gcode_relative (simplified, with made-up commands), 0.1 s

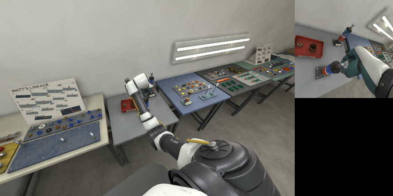R 559 -336 301, -1 0 -100, 68 -73 -1, 4, tips 10 33 123, 18 59 125, 7 45 63, -10 42 56, -22 42 51. Base. Head -32 43. Camera 64 -47 806, 62 -39 -68, -53 -85 0

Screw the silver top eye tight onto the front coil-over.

G91 G1 X-0.3 Y-0.1 Z4.7 A0.0 B0.0 C0.0 S37.2
M100 (index) -0.2 2.1 0.2
M100 (middle) 0.0 -0.1 1.5
M100 (ring) 0.1 -0.5 1.7
M100 (little) -0.1 -0.4 1.9
